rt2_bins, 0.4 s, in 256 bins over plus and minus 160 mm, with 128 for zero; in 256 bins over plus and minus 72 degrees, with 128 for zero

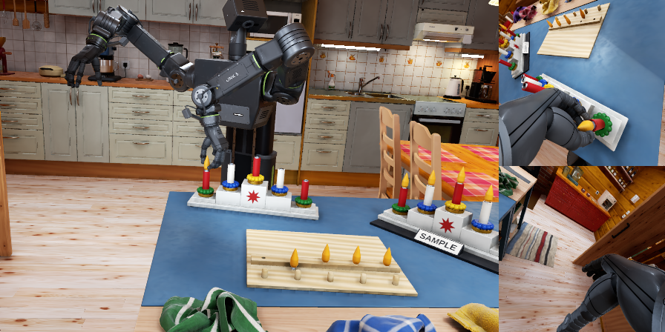R 494 -284 336, 0 0 -100, 100 0 0, 81, tips 13 -10 103, 18 89 104, 3 90 105, -11 90 102, -24 88 86. L 406 95 130, -3 -37 -93, -9 -93 37, 16, tips 13 -25 104, 20 -53 105, 5 -52 105, -8 -34 55, -18 -33 49. Base. Camera 1519 724 480, -88 -39 -26, -42 91 7

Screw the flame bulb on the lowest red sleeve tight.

0 128 128 128 128 128 128 0 128 128 128 128 128 128 128 128 128 128 128 128 128 128 128 130 128 128 127 128 79 255 128 121 125 128 131 127 128 132 126 128 128 126 129 128 127 128 128 128
